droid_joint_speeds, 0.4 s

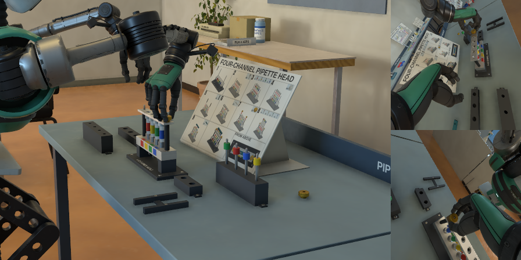R joints 115 14 -109 72 125 -115 -155, 466 -83 165, 0 1 -100, -86 -51 0, 22, tips 15 27 124, 24 64 125, 6 64 125, -10 40 66, -22 39 60. L joints 91 69 -67 106 107 -72 -24, 490 219 217, 0 -1 -100, -49 87 -1, 33, tips 15 -23 125, 23 -71 125, 6 -71 126, -10 -40 66, -21 -39 60. Torso joints 229. Base. Camera -206 -1621 548, 43 87 -24, 90 -44 0

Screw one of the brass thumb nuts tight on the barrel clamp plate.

[-0.07, 0.17, 0.03, -0.07, 0.36, 0.25, 0.85, 0.97, 0.007, 0.068, -0.027, -0.004, -0.039, -0.011, -0.002, -0.037, -0.016, 0.000, 0.000, -0.008, 0.002, 0.000, -0.008, -0.02, 0.00, -0.01, 0.00, -0.01, 0.02, -0.01, 0.65, 0.000, 0.000, 0.000, 0.000, 0.000, 0.000, 0.000, 0.000, 0.000, 0.000, 0.000, 0.000, 0.000, 0.000, 0.000, 0.008, 0.000, 0.000, 0.000]
